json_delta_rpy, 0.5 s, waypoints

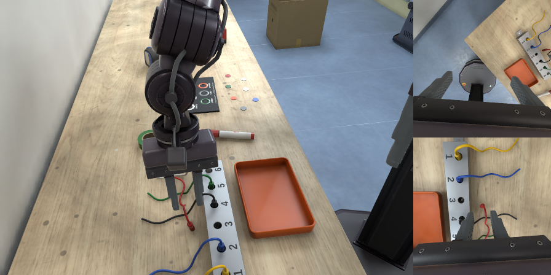R 540 -334 82, 10 13 -99, 76 -65 -1, 30. L 513 -18 314, 0 0 -100, 0 -100 0, 110. Camera 777 -76 512, -58 -50 -64, -62 78 -4

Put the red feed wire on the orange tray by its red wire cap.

{"right": {"position": {"x": 1.0, "y": 1.0, "z": -7.7}, "rotation": {"roll": 0.3, "pitch": -0.5, "yaw": 0.3}}, "left": {"position": {"x": -0.8, "y": -0.3, "z": 0.4}, "rotation": {"roll": -0.1, "pitch": 0.0, "yaw": 0.0}}}
